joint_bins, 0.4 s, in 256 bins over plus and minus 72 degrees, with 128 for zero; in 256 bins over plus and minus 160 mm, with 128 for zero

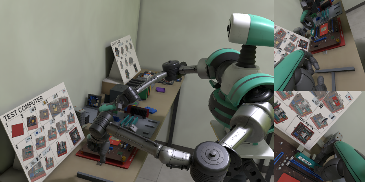R joints 72 42 -87 98 29 -72 82, 568 -167 910, 9 -6 -99, 96 -26 10, 0, tips 15 39 124, 24 54 125, 7 54 125, -10 42 57, -20 38 54. L joints 60 47 -54 81 98 -75 -56, 526 194 967, 0 0 -100, -18 98 0, 8, tips 18 -30 107, 18 -64 108, 7 -44 74, -10 -41 66, -22 -39 60. Torso joints 319. Base. Camera 435 1057 1565, -1 -94 -35, -99 -3 10

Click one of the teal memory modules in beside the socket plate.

127 127 128 126 131 129 126 0 128 128 128 128 128 128 128 128 128 128 128 128 128 128 128 128 128 128 128 128 128 128 21 128 128 128 128 128 128 128 128 128 128 128 128 128 128 128 128 128 128 128
